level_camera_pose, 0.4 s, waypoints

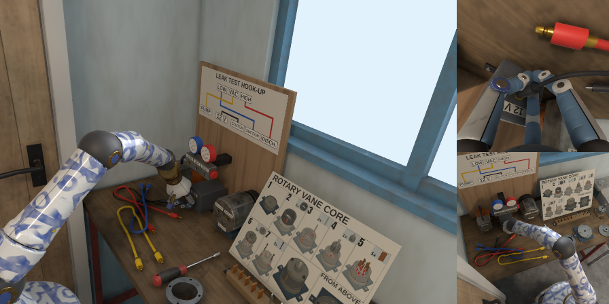R -84 708 1054, 32 88 34, -74 1 67, 0, tips 0 -6 148, 6 3 149, -5 3 149. Base. Camera 1536, 4 41 91, 99 -10 0
R479677514532588534426501567000t500500500i500500500m500500500 B500500500

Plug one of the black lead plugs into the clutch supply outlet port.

R479677513537586534429503571008t500489499i508505497m491505497
